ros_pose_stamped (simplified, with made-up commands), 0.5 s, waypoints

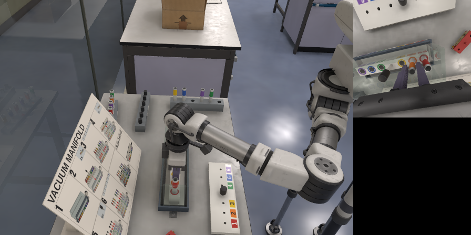R 723 172 104, 1 -1 -100, 0 100 -1, 22. Base. Camera 724 775 827, 1 -77 -64, -100 -3 3
pose: {position: {x: 0.7228, y: 0.1723, z: 0.1041}, orientation: {x: -0.002, y: 1.000, z: -0.004, w: 0.004}}
gripper: {position: 0.0217}
base: {forward: 0.0000, left: 0.0000, turn_left: 0.000}

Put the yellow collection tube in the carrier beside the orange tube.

pose: {position: {x: 0.7174, y: 0.1596, z: 0.1693}, orientation: {x: -0.002, y: 1.000, z: -0.005, w: 0.004}}
gripper: {position: 0.0258}
base: {forward: -0.0002, left: 0.0001, turn_left: 0.000}
